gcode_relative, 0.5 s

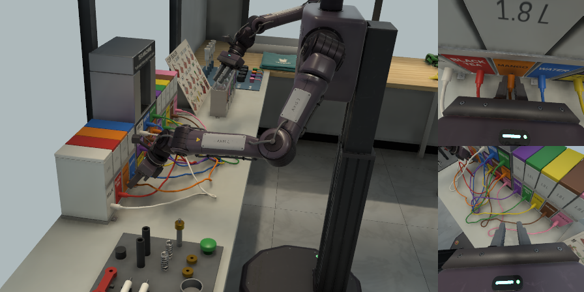R 437 -301 1016, 44 51 -74, 76 -64 0, 24. L 626 287 824, 61 0 -79, -1 -100 0, 14. Base. Camera 182 1569 1620, 11 -89 -44, -99 -15 5

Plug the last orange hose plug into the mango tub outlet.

T1 G91 G1 X-0.1 Y0.0 Z0.0
T2 G91 G1 X3.6 Y0.0 Z0.1 A0.2 B-0.3 C0.0 S0.2
M100 (base) 0.2 0.0 -0.1
